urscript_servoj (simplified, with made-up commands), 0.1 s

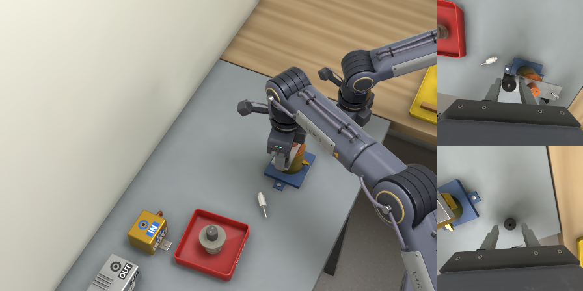R joints 75 26 76 113 -50 69 -131, 374 -333 44, 1 0 -100, -45 -89 0, 50. L joints -55 68 -31 40 13 88 -144, 493 -184 113, 0 0 -100, -1 -100 0, 39. Torso joints 440. Camera 348 628 1291, 20 -55 -81, -95 -30 -3
right: servoj([1.3006, 0.4514, 1.3238, 1.9722, -0.8661, 1.2037, -2.2925])
right: rq_move(140)
left: servoj([-0.9555, 1.1893, -0.5430, 0.7066, 0.2264, 1.5390, -2.5127])
left: rq_move(165)
set_torso([0.440])

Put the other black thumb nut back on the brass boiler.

right: servoj([1.2608, 0.5006, 1.2563, 2.0025, -0.9362, 1.1542, -2.2481])
left: servoj([-0.9850, 1.2077, -0.6459, 0.7107, 0.3191, 1.5475, -2.0327])
set_torso([0.441])
